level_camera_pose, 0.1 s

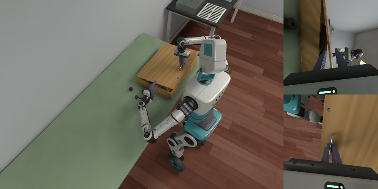R 370 1436 1344, 17 98 -11, -82 21 54, 10. L 122 1480 1164, 46 2 89, -20 -97 13, 36. Base. Camera 1621, 0 81 58, 100 0 0
R593859586517598489418521554010 L530870541546502589480403513036 B500500500

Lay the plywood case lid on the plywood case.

R593859586517598489418520553001 L528870538546502589479403513036
